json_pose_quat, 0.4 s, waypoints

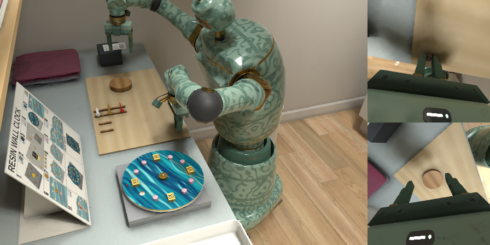R 502 -321 163, 1 0 -100, -92 40 -1, 80. L 375 131 30, -1 1 -100, 0 -100 -1, 16. Base. Camera 676 1110 820, -25 -76 -60, -95 31 1
{"right": {"position": [0.502, -0.321, 0.163], "rotation": [0.005, -0.548, 0.836, -0.003], "gripper": 0.080}, "left": {"position": [0.375, 0.131, 0.030], "rotation": [0.003, -1.000, -0.001, 0.007], "gripper": 0.016}, "base": [0.000, 0.000, 0.000]}

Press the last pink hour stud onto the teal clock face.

{"left": {"position": [0.376, 0.131, 0.043], "gripper": 0.000}}
